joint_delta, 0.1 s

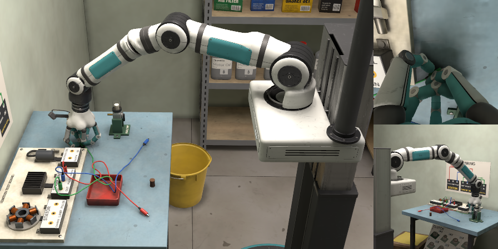R joints 16 74 55 6 48 121, 744 -176 2, 7 6 -100, -77 -63 -9, 20, tips 0 -17 133, -15 4 124, 10 14 132, -10 15 133, 20 7 92. Torso joints 808. Base. Camera 377 1340 1145, -1 -82 -57, -100 0 1

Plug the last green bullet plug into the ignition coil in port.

R500504498500497500499t500501500i493504489m500500500r500499499l500500500
